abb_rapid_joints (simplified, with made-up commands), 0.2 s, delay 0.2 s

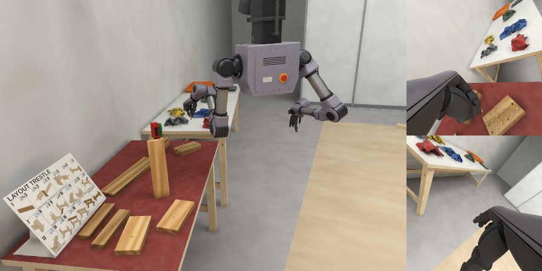R joints -34 25 123 0 -54 36, 310 -380 123, 0 -1 -100, 97 -26 0, 96, tips 15 -12 123, 26 105 124, 5 106 125, -16 106 122, -40 102 103. L joints -1 5 131 -12 -91 16, 425 334 277, 5 8 -100, -94 -34 -7, 0, tips 15 -39 124, 21 -52 125, 5 -53 126, -12 -43 56, -28 -40 52. Torso joints 578. Base. Camera -1393 698 801, 91 -22 -34, -25 -97 -6
T_ROB_R: MoveAbsJ [-34.4,25.2,122.5,-0.3,-54.2,35.9], v10, fine, tool0;
T_ROB_R: g_MoveTo 96.0;
T_ROB_R: Set_thumb [15.0,-12.1,123.1];
T_ROB_R: Set_index [25.9,105.4,124.4];
T_ROB_R: Set_middle [5.0,106.3,125.3];
T_ROB_R: Set_ring [-16.1,106.2,121.7];
T_ROB_R: Set_little [-39.7,102.0,103.2];
T_ROB_L: MoveAbsJ [-1.2,4.5,130.7,-12.3,-91.3,15.9], v10, fine, tool0;
T_ROB_L: g_MoveTo 0.0;
T_ROB_L: Set_thumb [15.2,-39.3,124.4];
T_ROB_L: Set_index [20.8,-51.6,125.1];
T_ROB_L: Set_middle [5.0,-53.4,125.7];
T_ROB_L: Set_ring [-11.8,-43.0,56.5];
T_ROB_L: Set_little [-27.7,-40.0,51.7];
Set_torso [578.2];
Set_base [0.0,0.0,0.0];

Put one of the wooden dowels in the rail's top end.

T_ROB_R: MoveAbsJ [-34.3,25.2,122.5,-0.3,-54.1,35.8], v200, fine, tool0;
T_ROB_L: MoveAbsJ [-1.2,4.6,130.6,-12.3,-91.4,15.9], v300, fine, tool0;
T_ROB_L: Set_thumb [14.4,-46.8,122.1];
T_ROB_L: Set_index [20.9,-49.9,124.5];
T_ROB_L: Set_middle [5.0,-46.4,122.4];
T_ROB_L: Set_ring [-11.6,-43.0,56.4];
T_ROB_L: Set_little [-27.4,-39.8,51.9];
Set_base [-15.5,-9.3,9.4];
